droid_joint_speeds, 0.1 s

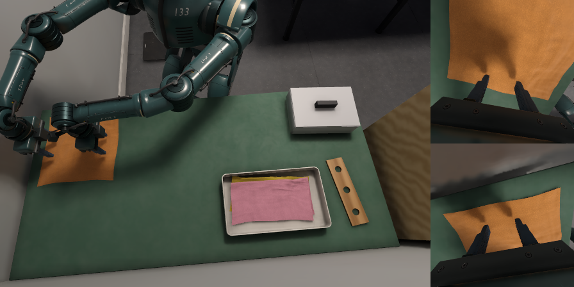R joints 93 19 -94 41 -86 90 -98, 637 -215 39, 1 0 -100, -86 -51 -1, 55. L joints 91 -7 -88 46 90 -92 -5, 549 -59 36, -1 0 -100, -85 -53 1, 55. Torso joints 250. Base. Camera 625 428 798, -30 -16 -94, -44 90 -1

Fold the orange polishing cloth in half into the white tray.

[-0.06, 0.01, -0.01, -0.01, -0.01, -0.07, -0.01, 0.50, -0.07, -0.03, -0.02, -0.04, -0.04, 0.06, -0.02, 0.50, 0.000, 0.000, 0.000, 0.00]
